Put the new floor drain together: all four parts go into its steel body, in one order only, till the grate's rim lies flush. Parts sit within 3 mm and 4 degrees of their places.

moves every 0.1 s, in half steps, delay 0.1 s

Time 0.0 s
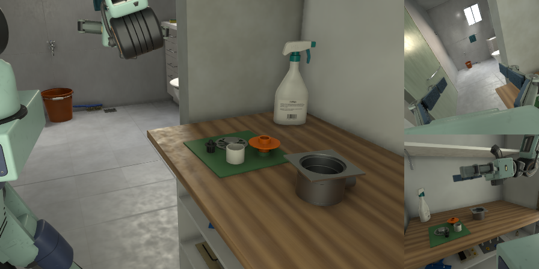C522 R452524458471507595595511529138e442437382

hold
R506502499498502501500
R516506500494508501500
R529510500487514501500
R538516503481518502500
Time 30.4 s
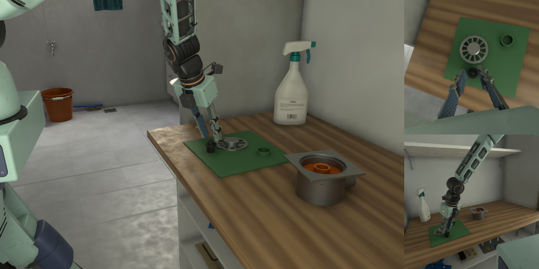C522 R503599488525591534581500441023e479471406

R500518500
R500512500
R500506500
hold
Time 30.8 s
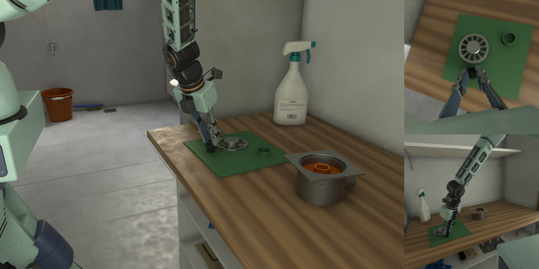C522 R503601488525591534581500441023e480473406

R500506500500500500490
R500506500500500500490
R500506500500500502490
R500506500500500502491
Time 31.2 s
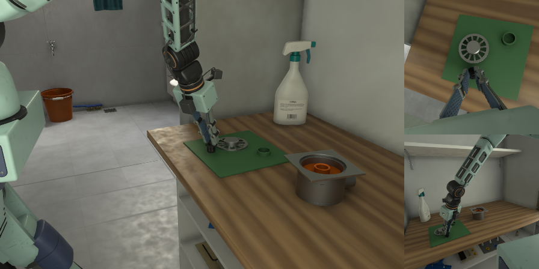C522 R503602488525591534581500441013e480473406

hold
hold
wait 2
R500488498500502500500
R505470495500504500500
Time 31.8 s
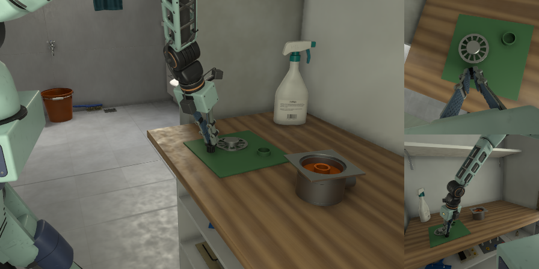C522 R503602488525591534581500441011e480472406

R521448482500508500500
R536440467500512500500
R552444452500514500500e479464456
R563452443500516502500e488478446
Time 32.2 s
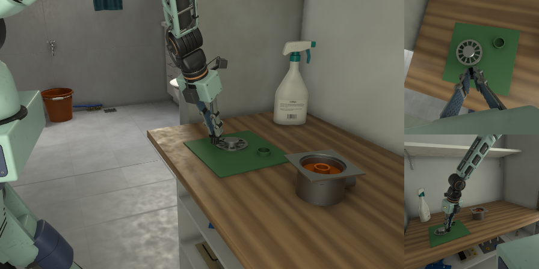C522 R508591483527591532576500435011e474463400

R570462438500516502500e492488445
R572468437500516500500e496494448
R573474435500516498500e497500450
R575480433500518500500
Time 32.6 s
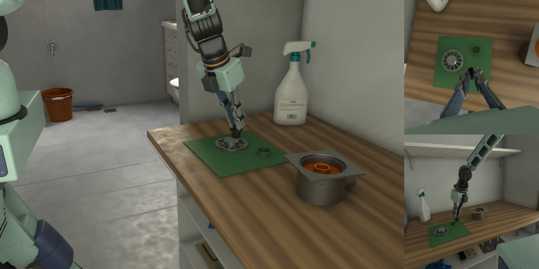C522 R523583469530591529568501427011e473462388

R575484433500518500500
R575486433500516500500
R575490433499516498500
R575492433499516498500
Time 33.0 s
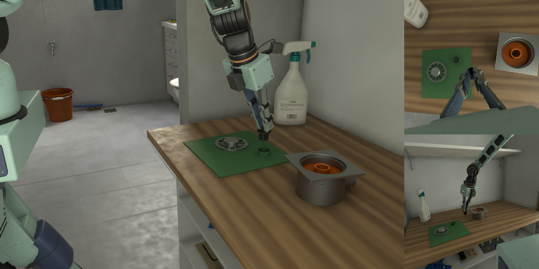C522 R539579455533591525558501419011e474465379

R575496433500518500500
R574500435500516500500
R572506437500516500500
R565510441500514498500
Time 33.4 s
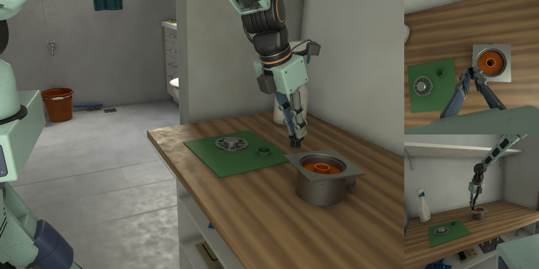C522 R556579440536591520548501412011e477471373

R547518457499510498500
R529524474499508498500
R512522491
R502514499
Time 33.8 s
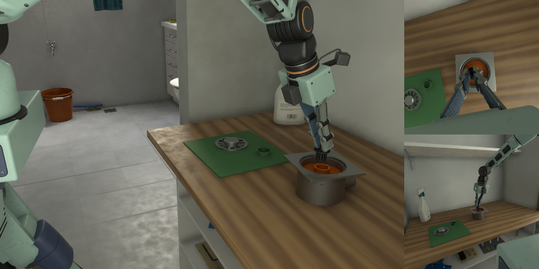C522 R565583432538591517541500409011e479476372

R500506500500500500500
hold
hold
hold
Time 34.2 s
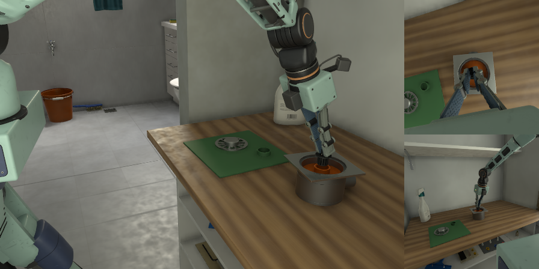C522 R565584432538591517541500409011e480476372

R500502500
R500506500
R500510500
R500512498
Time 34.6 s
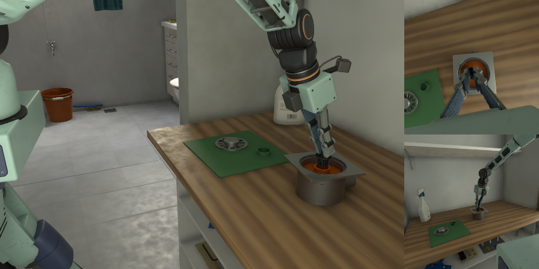C522 R565585432538591517541500409011e480477372

R499512498
R498510500
R500510502
R500510502
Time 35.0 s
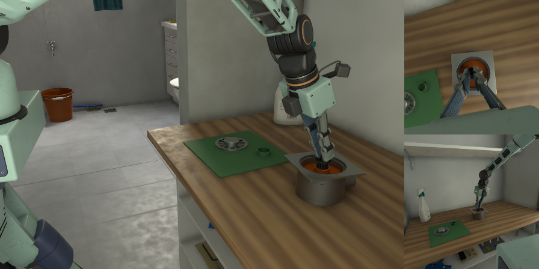C522 R565587432538591517541500409011e480478372

R500510500
R500510500
R500510500
R500510500
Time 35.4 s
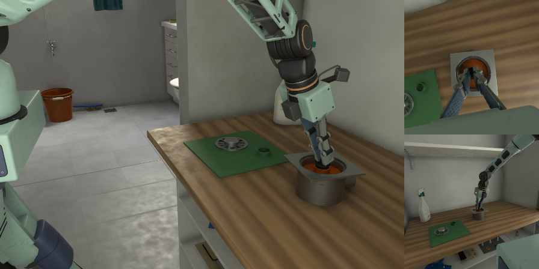C522 R565590432538591517541500409011e481479373

R500510500
R500510500
R500510500
R500500500
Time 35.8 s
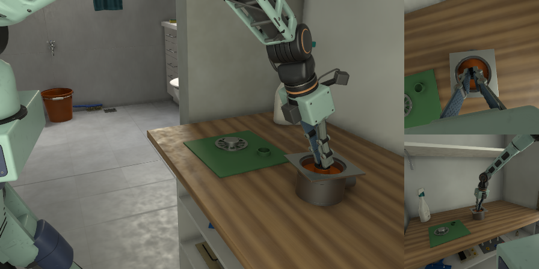C522 R565591432538591517541500409011e482480373

hold
hold
hold
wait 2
R500500500500500500511
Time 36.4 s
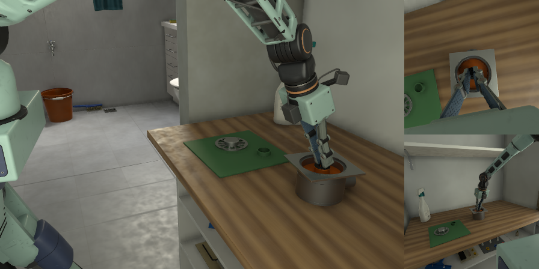C522 R565591432538591517541500409011e481479373

hold
R498500500
hold
R500502498
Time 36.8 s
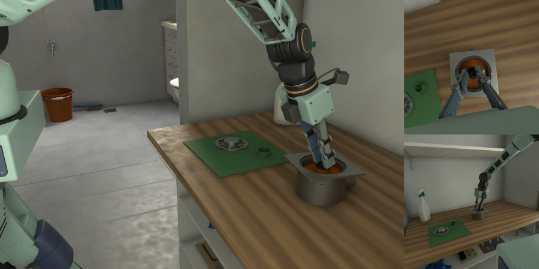C522 R565591432538591517541500409023e481479373

hold
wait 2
R500484502500500500540
R494468509500498500540
R477462536500492500540
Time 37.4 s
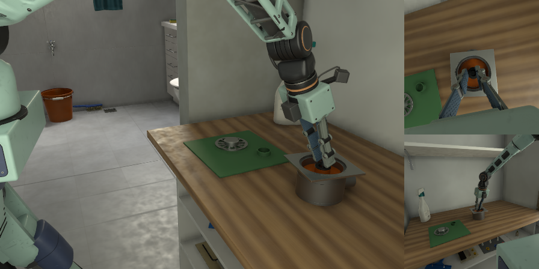C522 R564587433538591517541500409030e480477373

R459472562500486498536
R447484580500482498500
R441494587500482498500
R441502587500482500500
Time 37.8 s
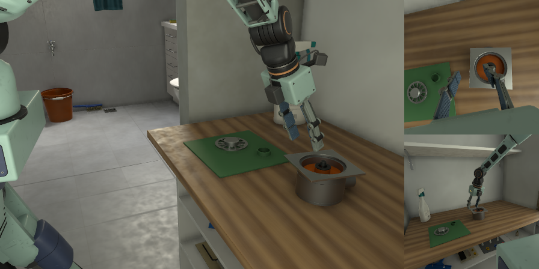C522 R554583448537590522552500415066e479472379

R440506589500482500500
R441508587502482500500
R441512585502482500500
R441514587500482500500
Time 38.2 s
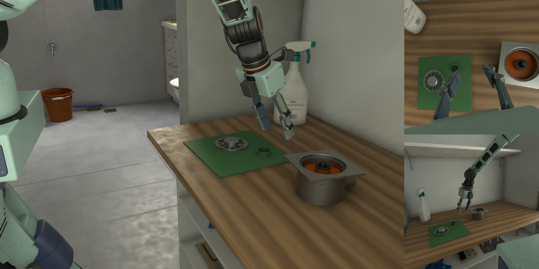C522 R541585467534590527563500422066e479470389

R441516589500482500500
R441518587500482500500
R441522585500482502500
R444524582500482502500
